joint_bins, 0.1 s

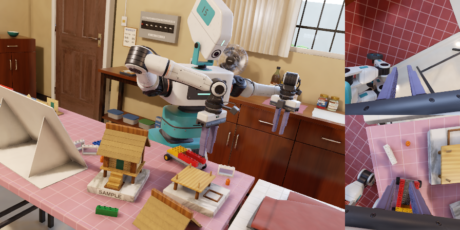R joints 124 34 -115 112 -65 76 49, 397 -130 888, 0 0 -100, 34 -94 0, 36. L joints 55 81 -30 131 103 -113 -25, 300 347 909, 0 0 -100, 97 26 0, 27. Torso joints 242. Base. Camera 1274 -774 1371, -84 45 -31, 43 89 13

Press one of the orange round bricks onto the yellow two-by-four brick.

120 118 129 105 128 131 117 73 128 128 128 128 128 128 128 55 128 128 128 128
